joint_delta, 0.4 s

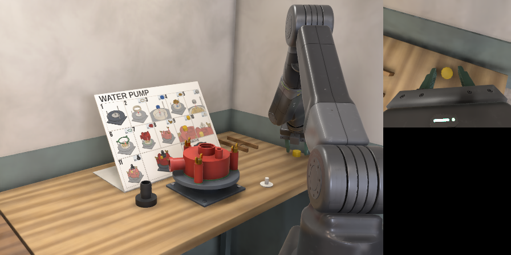R joints 65 61 72 -32 22 -129, 272 -685 23, 2 -50 -86, -100 -3 0, 54. Torso joints 441. Base. Camera 37 652 484, 43 -86 -28, -89 -46 1

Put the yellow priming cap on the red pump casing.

R500500501500499500460
